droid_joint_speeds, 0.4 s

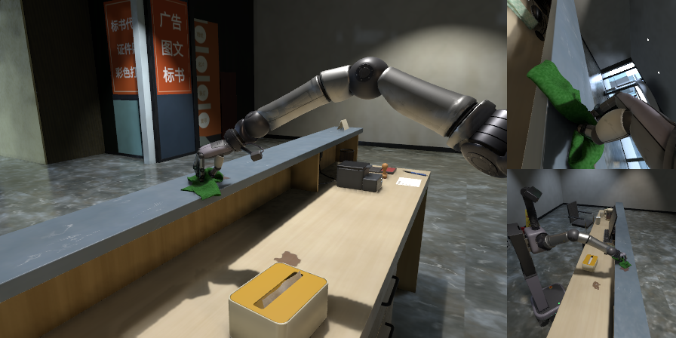R joints 136 44 -18 61 46 -23 -96, 577 -560 240, 27 -25 -93, 96 6 27, 3, tips 14 28 105, 18 43 106, 2 43 106, -11 39 102. Torso joints 759. Camera 656 336 481, -23 -94 -24, -97 24 -1

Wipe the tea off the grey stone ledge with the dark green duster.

[-0.01, 0.01, 0.00, -0.01, 0.00, -0.01, 0.00, 1.00, 0.000, 0.000, 0.000, 0.000, 0.000, 0.000, 0.000, 0.000, 0.000, 0.000, 0.000, 0.000, 0.000]
